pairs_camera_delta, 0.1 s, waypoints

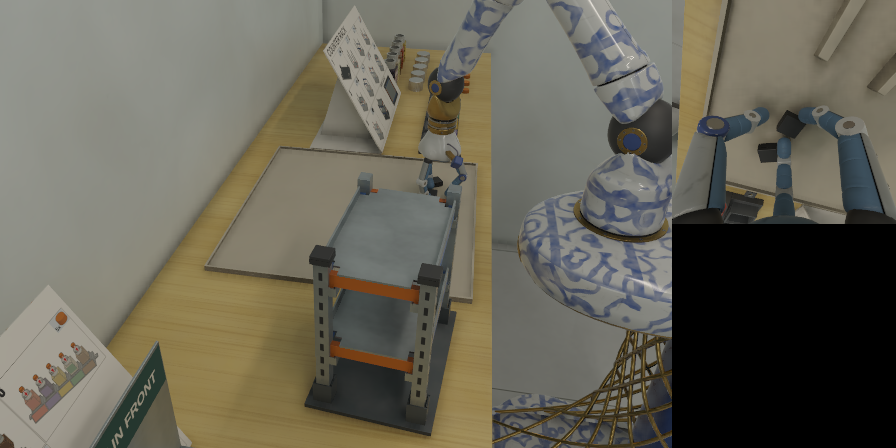R 226 -78 1430, 0 83 55, -97 -14 22, 40, tips 0 -28 146, 24 14 147, -24 14 147. Base. Camera 749, 0 -84 -55

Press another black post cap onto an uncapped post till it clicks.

position x=+0 y=+3 z=+2 rotation rx=+0.3 ry=-0.2 rz=+0.2 grip=+1 index index_x=+1 index_y=+0 index_z=-1 middle middle_x=+0 middle_y=+0 middle_z=+0 | base forward=+0 left=+0 turn_left=+0.0
